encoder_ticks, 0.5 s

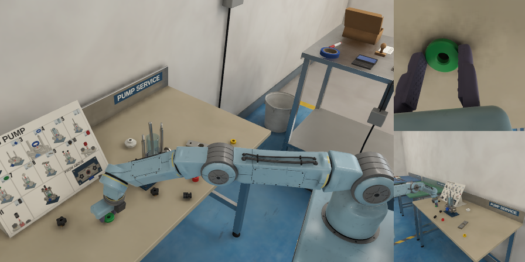R joints -19 86 -5 31 -20 61 -157, 782 211 798, 23 -6 -97, -30 -95 -1, 37. Torso joints 595. Base. Camera 220 840 1752, 32 -74 -59, -90 -42 5
1828,3025,1996,2401,1817,2741,258,37,595,0,0,2048

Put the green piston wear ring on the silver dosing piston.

1829,2997,1997,2444,1819,2724,268,28,595,0,0,2048
